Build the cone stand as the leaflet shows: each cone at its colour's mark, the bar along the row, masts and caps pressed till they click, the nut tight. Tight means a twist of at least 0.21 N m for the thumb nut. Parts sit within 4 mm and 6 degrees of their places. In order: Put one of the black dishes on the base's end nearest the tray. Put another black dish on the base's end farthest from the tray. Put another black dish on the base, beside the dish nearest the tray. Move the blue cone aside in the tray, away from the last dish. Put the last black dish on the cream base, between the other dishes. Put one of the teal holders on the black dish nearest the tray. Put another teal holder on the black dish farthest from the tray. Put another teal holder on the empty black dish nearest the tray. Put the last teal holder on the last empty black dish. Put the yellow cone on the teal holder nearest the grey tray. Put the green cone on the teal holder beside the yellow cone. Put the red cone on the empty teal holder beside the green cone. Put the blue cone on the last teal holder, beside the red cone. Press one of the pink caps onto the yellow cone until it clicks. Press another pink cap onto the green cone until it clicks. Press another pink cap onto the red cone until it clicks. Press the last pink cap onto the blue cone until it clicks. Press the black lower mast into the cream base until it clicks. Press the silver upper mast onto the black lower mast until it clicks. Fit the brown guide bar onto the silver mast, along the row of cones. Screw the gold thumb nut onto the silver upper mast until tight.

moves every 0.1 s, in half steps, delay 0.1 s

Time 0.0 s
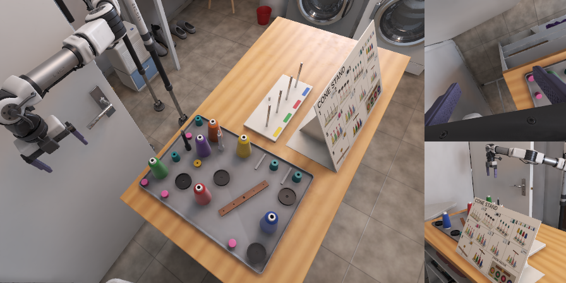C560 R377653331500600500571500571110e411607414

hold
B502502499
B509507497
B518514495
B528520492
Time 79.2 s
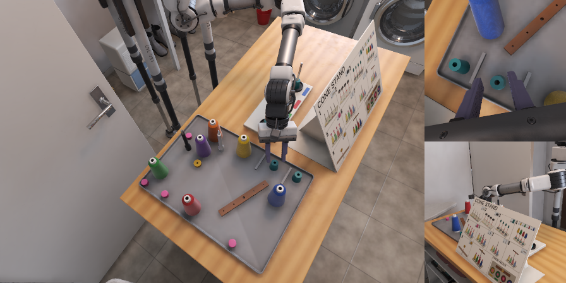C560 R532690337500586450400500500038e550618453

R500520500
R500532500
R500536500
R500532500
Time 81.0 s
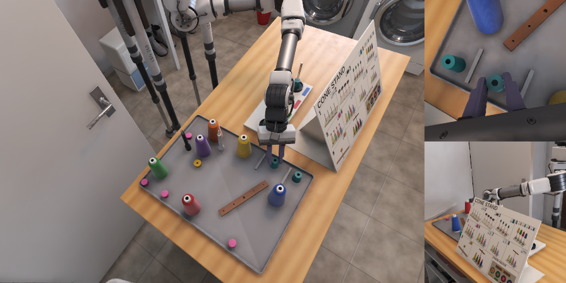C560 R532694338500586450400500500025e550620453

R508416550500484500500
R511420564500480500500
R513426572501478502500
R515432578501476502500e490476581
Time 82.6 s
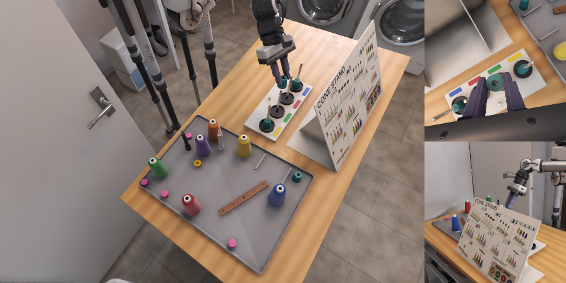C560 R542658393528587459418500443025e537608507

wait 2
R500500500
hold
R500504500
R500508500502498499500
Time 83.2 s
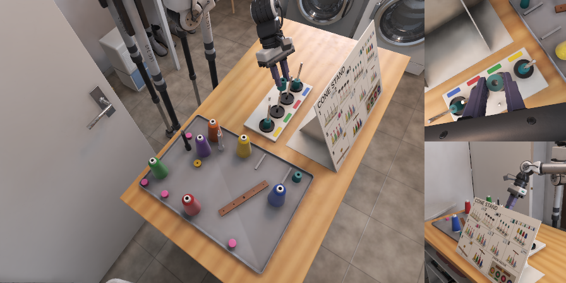C560 R542660393528586458418500443025e537609507

R500514500
R500516500
R500518500
R500522500
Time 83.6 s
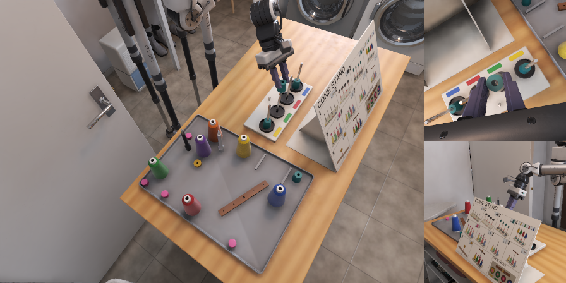C560 R542662393529587459418501442025e538609506

R500536500
R500552500
R500564500
R500572500
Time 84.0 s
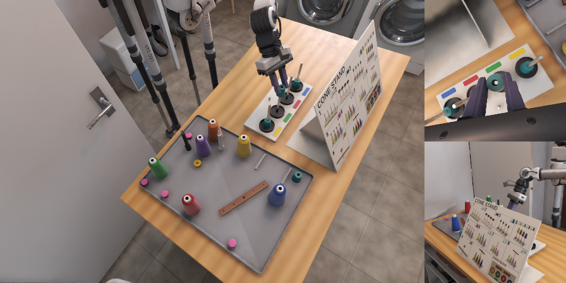C560 R542670393529587459418500443025e539613506

R501576502
R500574500
R500566500
R498556501
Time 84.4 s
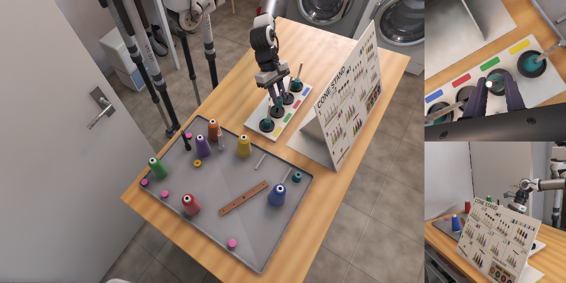C560 R542685393529587459418500443025e541621505

R498538501
R500524500500500500510
R500512500500500500509
hold
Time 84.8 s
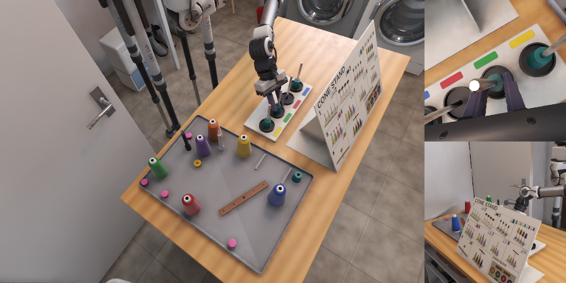C560 R542694393529587459418500443025e542626504

R500502500
hold
hold
hold
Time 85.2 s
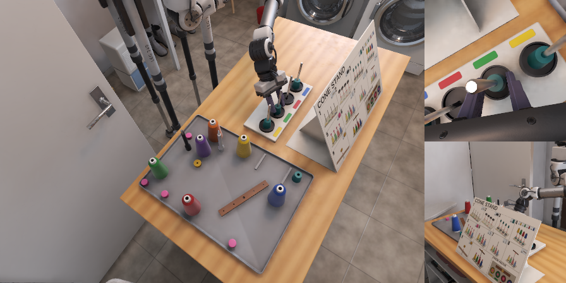C560 R542694393529587459418500443034e543627504

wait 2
R500486500
R500468500
R500440500
R500418500
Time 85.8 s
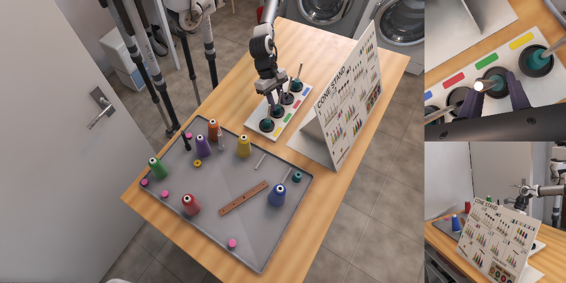C560 R542691393529587459418500442034e542625504

R499404496e487436500
R495402488498498501500
R487412472498492501500
R480426454500486500500
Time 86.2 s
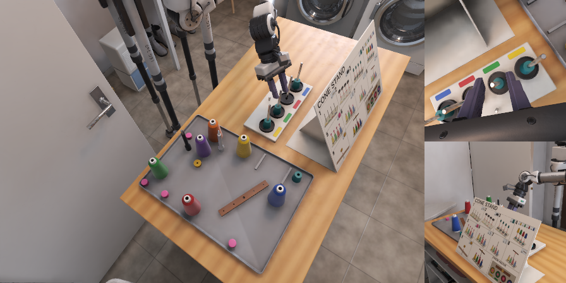C560 R542671391529586459419500442034e540614505

R475442432500482500500
R472458416500478500503e527464382
R472474404500474500500e527482360
R476490395500470500504e527510348
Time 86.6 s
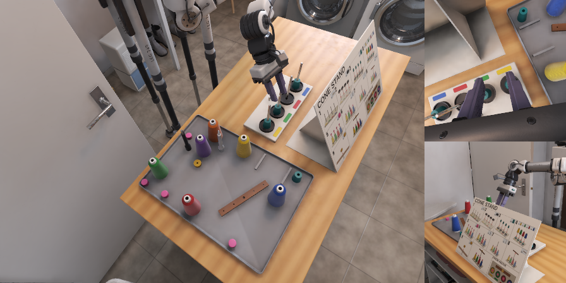C560 R536660377534587464428500431034e544604487

R489506392500468500500e516518347
R501518392500468500505e502512358
R518528397499468498500e491510373
R529536400499470498500
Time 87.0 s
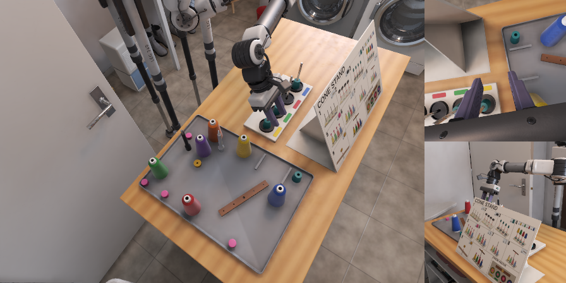C560 R535661357540587472443500418039e547606457

R541546406499472498500
R548554414499474498500
R550564422499476498500
R548572432499478498500
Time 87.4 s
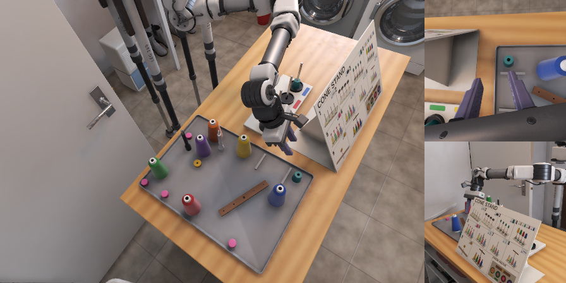C560 R543671336546587482463500407039e544611434

R540578448500484500500
R529576466500490500500
R516562484
R507542496497498500500
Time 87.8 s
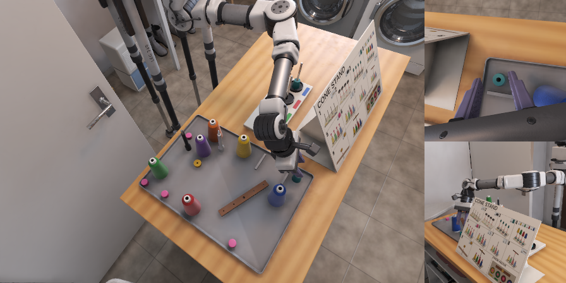C560 R549685326547587488473501404039e540621421

R503520500497500500500
hold
hold
R500510500
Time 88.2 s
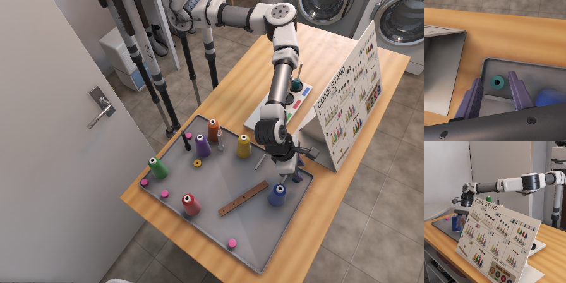C560 R550690326548587487474500403039e540624421

R500520500
R500532500
R500538500
R500532500
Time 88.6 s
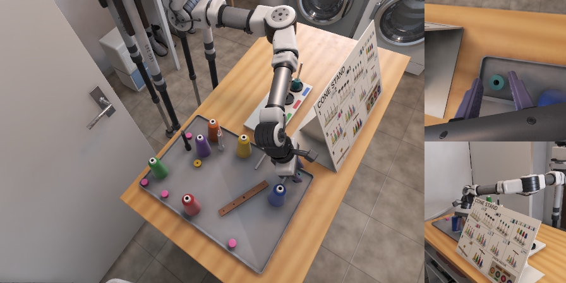C560 R550695326548587487474500403039e540626421

R500520500500500500461
R500510500
R500506500
hold
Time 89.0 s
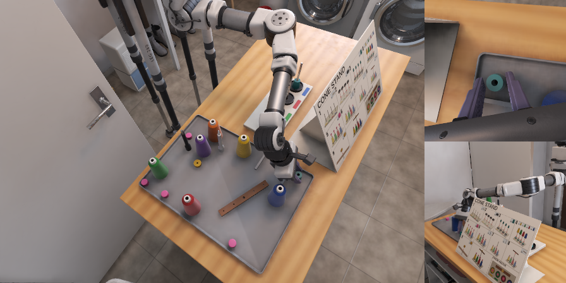C560 R550699326548587487474500403026e540629420

hold
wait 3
R500488500
R500472500
R500444500
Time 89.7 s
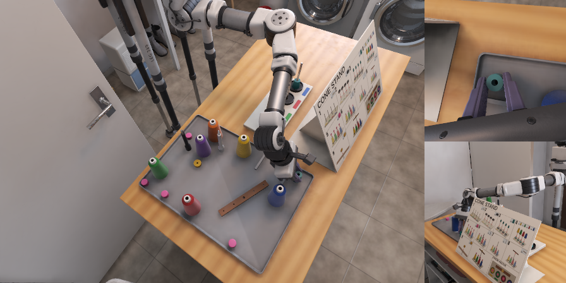C560 R550698326548587487474500403024e540628420

R500420500
R500400500
R500392500
R500388500
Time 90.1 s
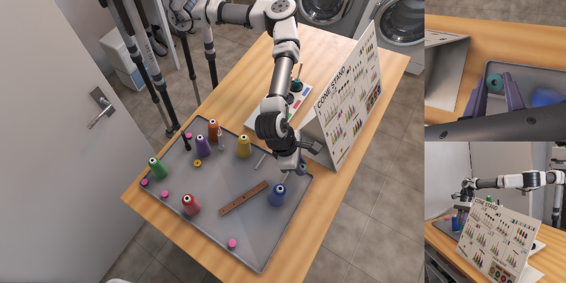C560 R550681326548587487474500403024e540621422

R500388500
R500388500
R501390502
R502390509500502500500
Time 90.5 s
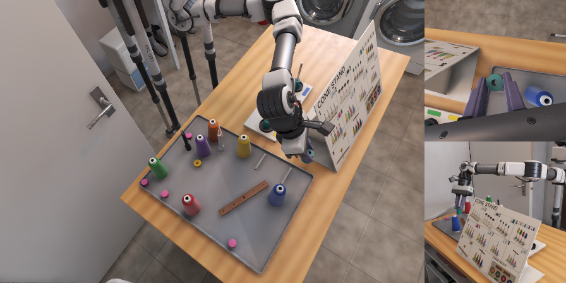C560 R550660326548587487474500403024e538609423

R503394519
R501404536500504500500
R501416551500506500500
R503434570502508499500e516472570
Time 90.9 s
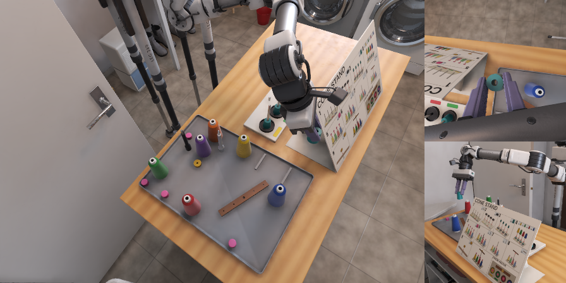C560 R551636331547587486472500404024e536599427

R505450584502510499500e530498579
R505468597501512502500e535512593
R506484604501512502500e531510607
R505498610501512502500e526512613
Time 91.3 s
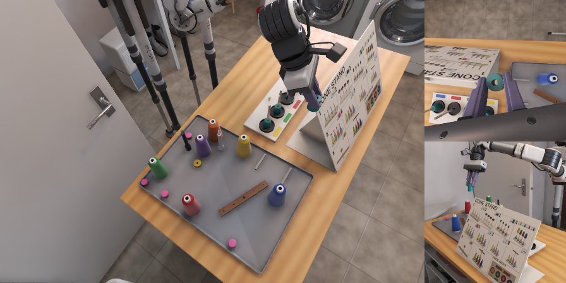C560 R552627349546587482464500407024e541597443

R505510610500512500500
R507520609501512502500
R506530607501512502500
R504538606501514502500e497530619
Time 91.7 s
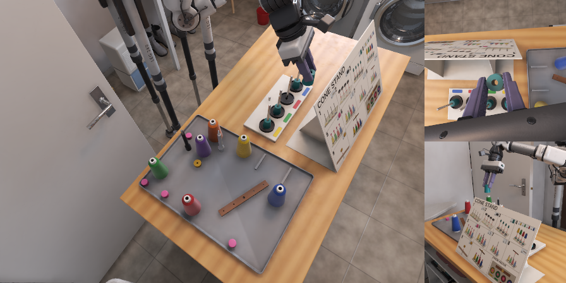C560 R552628369545586478457500410024e545600467

R505544603501512502500e489532618
R504552598501512502500
R504558593501512502500
R505566587500510500500
